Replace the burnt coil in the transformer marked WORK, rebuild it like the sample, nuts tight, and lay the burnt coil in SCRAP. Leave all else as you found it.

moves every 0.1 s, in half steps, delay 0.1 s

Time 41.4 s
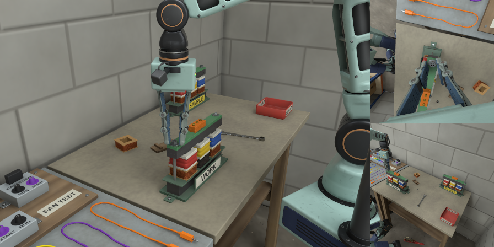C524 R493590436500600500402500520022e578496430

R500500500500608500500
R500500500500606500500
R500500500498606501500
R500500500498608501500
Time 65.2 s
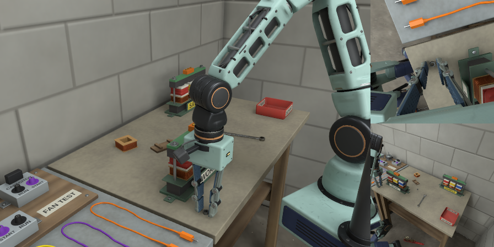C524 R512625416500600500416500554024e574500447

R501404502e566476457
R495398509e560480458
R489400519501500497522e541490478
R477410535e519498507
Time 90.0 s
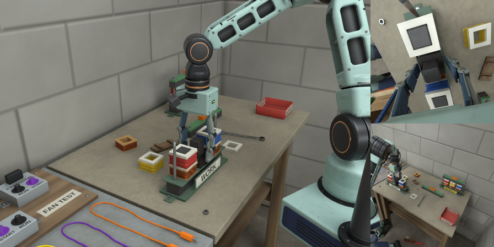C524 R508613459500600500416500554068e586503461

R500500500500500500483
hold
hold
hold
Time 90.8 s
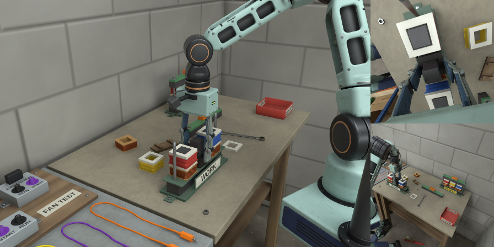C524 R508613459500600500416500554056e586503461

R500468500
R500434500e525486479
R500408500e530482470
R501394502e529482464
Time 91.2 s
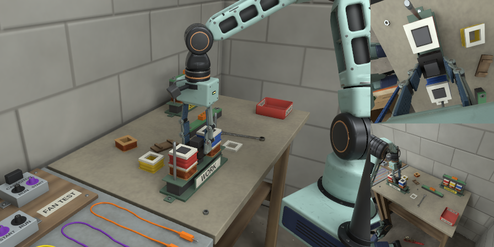C524 R507601459500600500416500554056e590500457

R508390512
R520400528
R537428553
R552456575
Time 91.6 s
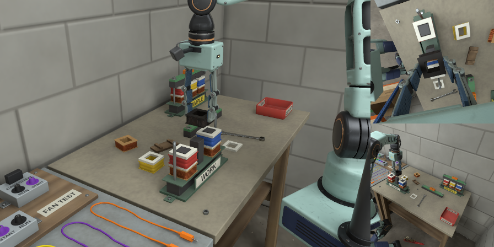C524 R512581465500600500416500554056e598497450

R561480588
R564494591
R563502589
R564506591
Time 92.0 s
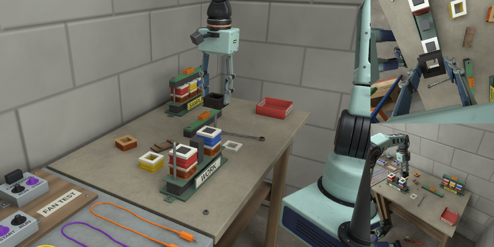C524 R525579484499600499416500553056e608500455

R563510589
R563512589
R563516589
R561522590
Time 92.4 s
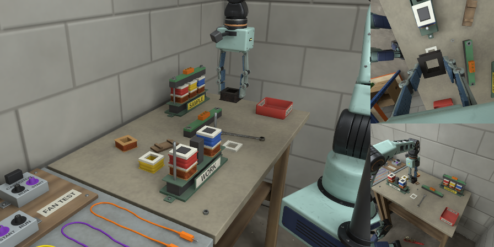C524 R539582503500600500415500553056e616504462

R561526588
R560526587
R562528588
R560528587
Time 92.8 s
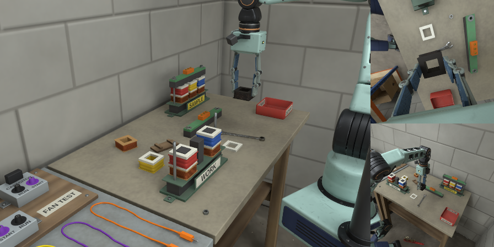C524 R551587520500600499415500553056e621508468

R560528587
R559526585e522538541
R562526586
R562528588
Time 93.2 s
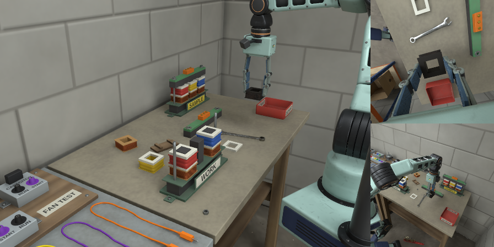C524 R564594538500600499415500553056e626516476

R560528587
R560528587
R561528588
R560526587e501552544
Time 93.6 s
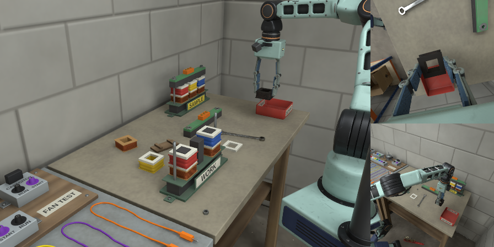C524 R577601557500600499415500553056e629525485

R560526587
R558526583
R543520566
R532512547
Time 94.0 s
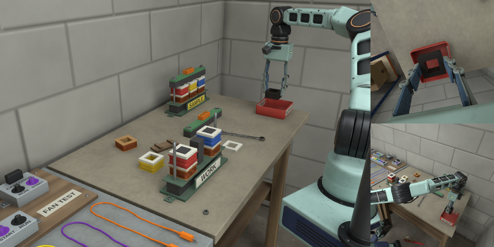C524 R590607575500600499415500553056e627537495

R516504523
R503498507
hold
hold
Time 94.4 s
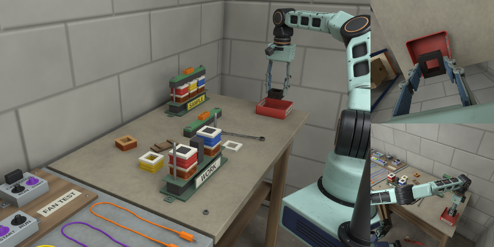C524 R593609580500600500415500553056e625541498

hold
hold
hold
R498496501
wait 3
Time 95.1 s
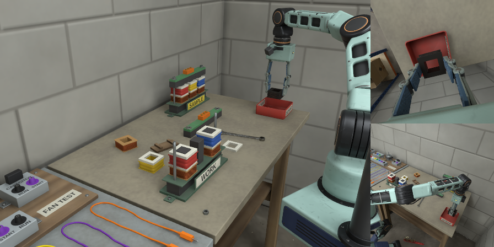C524 R593609580500600500415500553056e625541498

R502516490
R503536483
R502548486
R500548496e516518506
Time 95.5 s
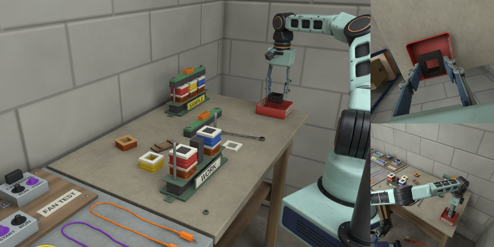C524 R593614578500600500415500553056e628541497

R500542500
R500532500
R499520498
R502514499
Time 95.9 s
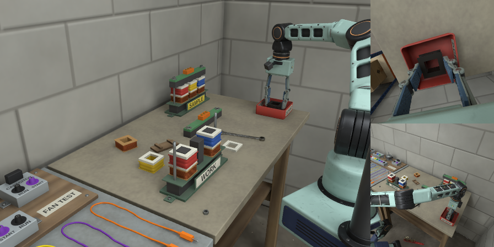C524 R593623577500600500415500553056e630544498

R500506500
hold
hold
hold
R500500500500500500510
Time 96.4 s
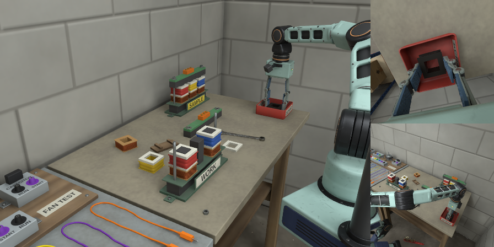C524 R593624577500600500415500553056e630545498

hold
hold
hold
R502494499
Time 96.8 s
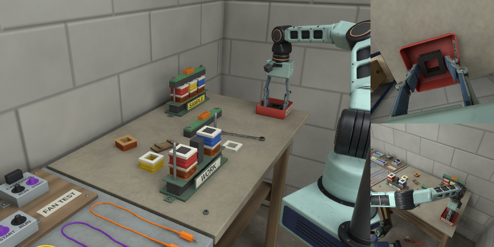C524 R593624578500600500415500553066e630545498

R500470500
R496442497
R476430487500502500500
R455438475498502501510
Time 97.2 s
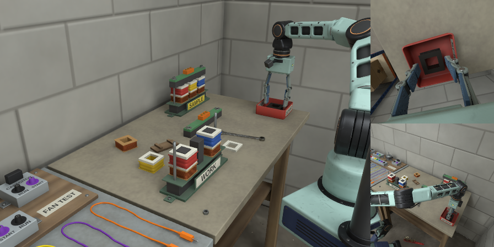C524 R593618577500600500415500553066e629542497

R429462463498504501500e479476493
R413488453498506501500e479480494
R407500450498506501500e473480495
R404500449498506501500e470482497
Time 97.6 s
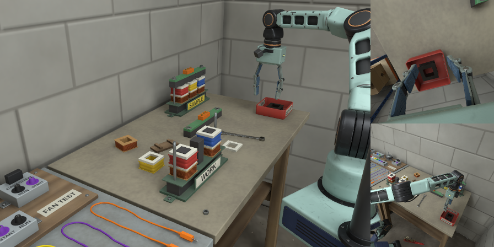C524 R577609569499600499417500556076e623535495

R404500449498506501500e467484500
R404500449498506501500e463486502
R404500449498506501500e461488501
R407500450497506504500
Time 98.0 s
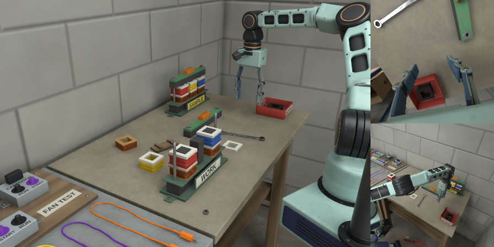C524 R556609558500600499420501560076e615531495

R407500450497506504500
R405500450499506503500
R402500450498506501500
R404500449498506501500e446504504
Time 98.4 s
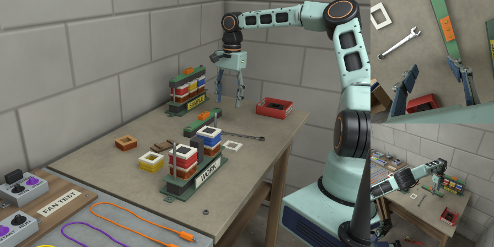C524 R538609548498600498423500564076e608530495

R407500450499506503500
R407498450499506503500
R405498450499506503500
R405500450497506504500
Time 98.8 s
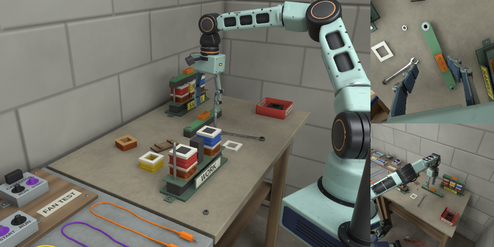C524 R517609537498600497426500567076e595530495

R407500450497506504500e436514500
R406500448499506503500e432516497
R407500450499506503500e429516492
R404500449499506503500e425518487
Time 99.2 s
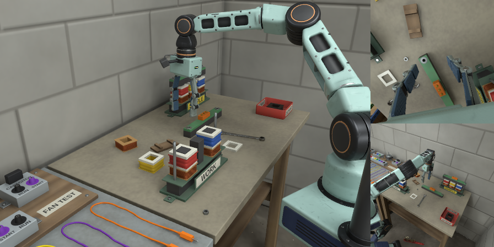C524 R494609525496600496430500571076e576533494

R405500450499506503500e423520484
R407500450499506503500e423522479
R407498450499506503500e421526474
R407500450499506503500e418530469
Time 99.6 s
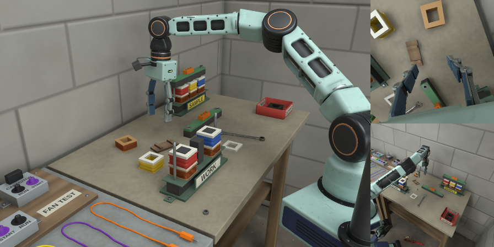C524 R473609514495600495433501574076e558539490

R407502450499506503500
R414508455
R438520468501504502500
R464530482
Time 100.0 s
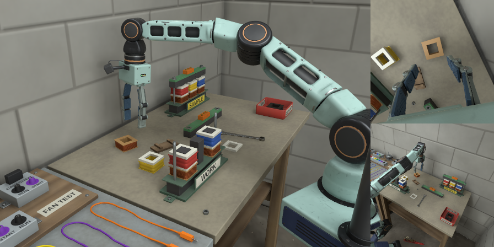C524 R454610504494600494435501576076e541546481

R488522494
hold
hold
hold
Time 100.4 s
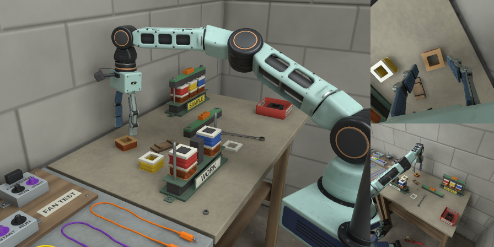C524 R452614502494600495436500577076e540548481

hold
hold
R501500502
R501502502
hold
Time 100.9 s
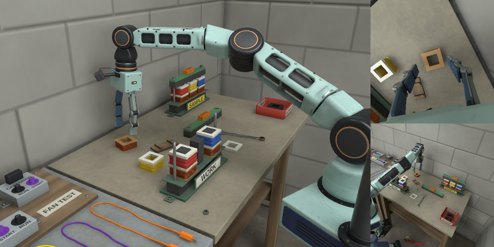C524 R452614503494600495436500577076e541547481

hold
hold
R500518500498498501494
R498538501
R499548503500496500500
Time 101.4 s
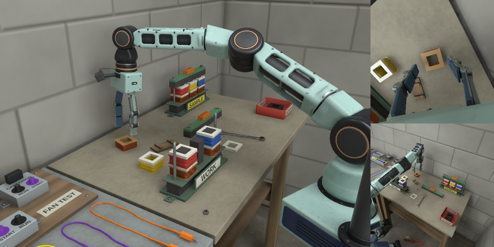C524 R452617503493600494436500577070e541549482

R498542501
R498530501
R498520501
R500508500
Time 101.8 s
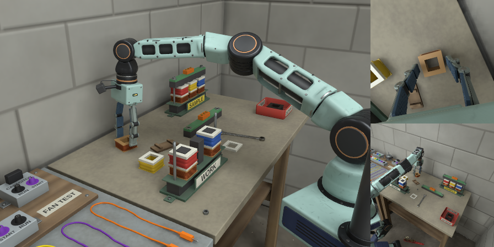C524 R451625503494600494435500576070e541551483

hold
hold
R500500500500498500481
hold
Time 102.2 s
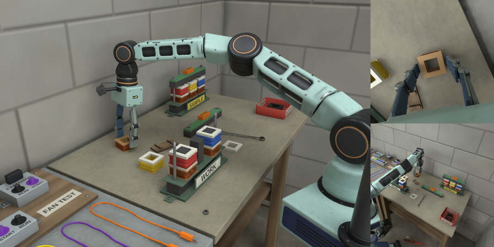C524 R452625503493600494435500576070e541551484

hold
hold
hold
hold
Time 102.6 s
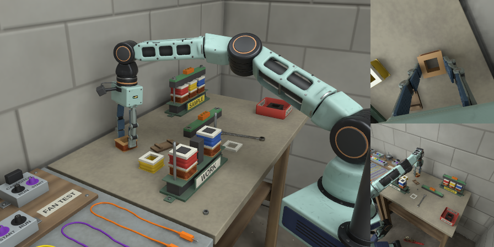C524 R452625503494600494434500575056e541551484

R500500500500500500494
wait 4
R505472496
R513446489e516474501
R533432473500496500500
R556436460500490500500
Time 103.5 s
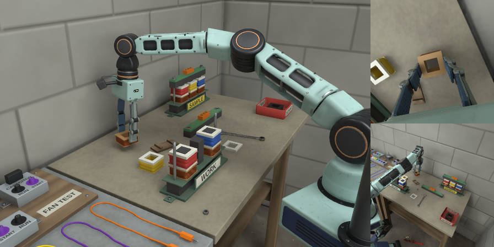C524 R455617500494600494433500574056e545545484

R567438450500488500500
R570442446499490498500
R570444444499490498500
R570444446497488499500e570444493
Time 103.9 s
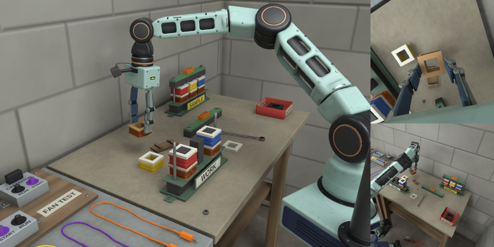C524 R468606490494600494428499570056e558533485

R570444446497488499500e566450490
R571446445499490498500e566450481
R570448444499490498500
R573454445499488498500
